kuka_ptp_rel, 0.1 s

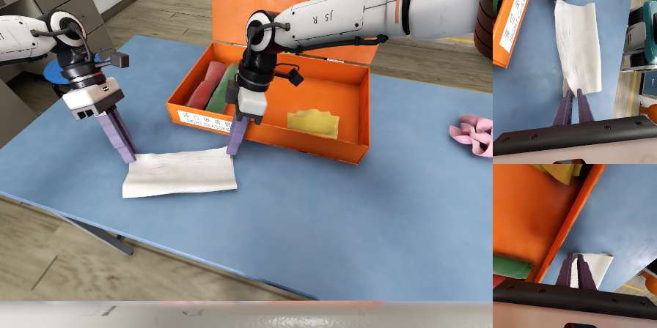R joints 104 3 -128 66 -38 60 127, 497 35 28, -17 28 -94, -98 -9 15, 13. L joints 97 40 -118 66 -54 88 -63, 472 273 27, -38 -23 -90, -91 -9 41, 13. Torso joints 302. Base. Head 0 55. Camera 142 0 460, 57 0 -82, 0 -100 0

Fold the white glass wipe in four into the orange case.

R: PTP_REL {A1 0.10, A2 0.00, A3 0.13, A4 -0.38, A5 0.11, A6 0.46, A7 -0.17}
L: PTP_REL {A1 0.05, A2 -0.30, A3 0.14, A4 -0.75, A5 0.10, A6 0.49, A7 -0.28}
